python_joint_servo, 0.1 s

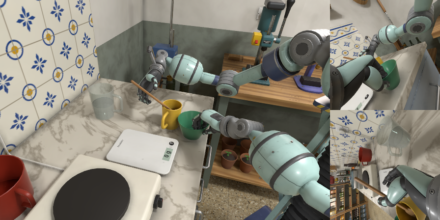R joints 3 44 42 75 98 -95 56, 445 -538 151, 29 96 5, 68 -17 -71, 40, tips 15 19 125, 21 74 125, 4 74 125, -12 75 122. L joints 60 -10 -93 89 36 -33 27, 315 -354 58, 3 -42 -91, -8 91 -42, 0, tips 15 -37 124, 21 -51 126, 4 -51 126, -12 -59 121. Torso joints 463. Camera 768 108 567, -43 -70 -56, -87 49 5
right.servo_j([0.059, 0.763, 0.733, 1.301, 1.713, -1.660, 0.983])
right.gripper.move(0.040)
right.move_thumb(0.015, 0.019, 0.125)
right.move_index(0.021, 0.074, 0.125)
right.move_middle(0.004, 0.074, 0.125)
right.move_ring(-0.012, 0.075, 0.122)
left.servo_j([1.039, -0.176, -1.631, 1.547, 0.635, -0.569, 0.463])
left.gripper.move(0.000)
left.move_thumb(0.015, -0.037, 0.124)
left.move_index(0.021, -0.051, 0.126)
left.move_middle(0.004, -0.051, 0.126)
left.move_ring(-0.012, -0.059, 0.121)
torso.move(0.463)

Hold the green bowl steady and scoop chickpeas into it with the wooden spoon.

right.servo_j([0.051, 0.738, 0.726, 1.357, 1.705, -1.641, 1.016])
right.move_thumb(0.015, 0.020, 0.124)
right.move_middle(0.004, 0.074, 0.126)
left.move_thumb(0.016, -0.045, 0.122)
left.move_index(0.020, -0.046, 0.125)
left.move_middle(0.004, -0.048, 0.124)
left.move_ring(-0.012, -0.058, 0.121)
